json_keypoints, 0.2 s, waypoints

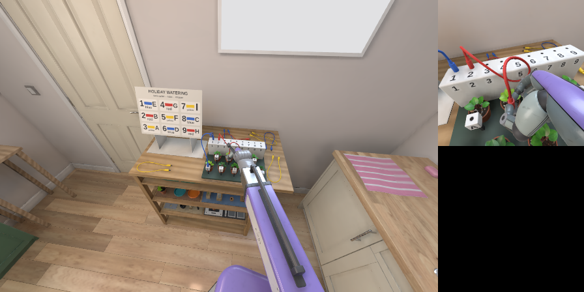R 675 345 998, 11 65 -76, 94 -32 -13, 0, tips 20 36 104, 19 57 103, 7 32 70, -8 29 64, -17 31 57. Base. Head 18 43. Camera 34 197 1686, 70 23 -68, 31 -95 0
{"arm": {"points": [660.8, 267.8, 1089.0, 665.1, 348.4, 999.7, 683.9, 342.0, 997.0], "thumb": [20.0, 36.3, 103.8], "index": [19.5, 57.2, 102.9], "middle": [6.9, 32.4, 70.3], "ring": [-8.0, 28.8, 64.4], "little": [-17.0, 31.0, 56.5]}, "base": [0.0, 0.0, 0.000], "head": [0.320, 0.744]}

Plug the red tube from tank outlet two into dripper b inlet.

{"arm": {"points": [660.0, 268.4, 1079.2, 663.8, 349.1, 989.9, 682.5, 342.7, 987.1], "thumb": [21.4, 60.7, 85.2], "index": [24.6, 34.6, 83.5], "middle": [6.9, 32.5, 70.5], "ring": [-8.6, 29.2, 63.3], "little": [-15.9, 30.2, 57.6]}, "base": [0.0, -0.1, 0.000]}
